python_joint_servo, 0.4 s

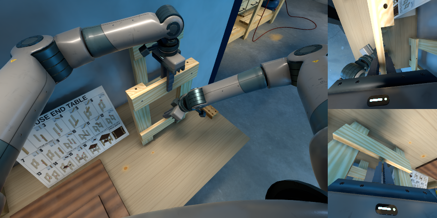R joints 77 38 -119 108 -142 33 -132, 581 -101 196, 33 42 -85, -78 62 0, 6. L joints 82 3 -83 85 82 -96 20, 580 -102 415, 0 0 -100, 89 46 0, 19. Torso joints 905. Base. Head -9 54. Camera 128 -14 899, 57 -9 -81, -16 -99 0
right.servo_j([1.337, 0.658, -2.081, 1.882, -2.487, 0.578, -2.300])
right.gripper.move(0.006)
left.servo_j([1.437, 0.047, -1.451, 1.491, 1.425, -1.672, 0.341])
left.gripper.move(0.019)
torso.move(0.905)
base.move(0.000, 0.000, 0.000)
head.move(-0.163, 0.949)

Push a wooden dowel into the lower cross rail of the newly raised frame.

right.servo_j([1.327, 0.650, -2.083, 1.869, -2.492, 0.581, -2.300])
right.gripper.move(0.021)
left.servo_j([1.438, 0.046, -1.450, 1.491, 1.428, -1.673, 0.345])
left.gripper.move(0.000)
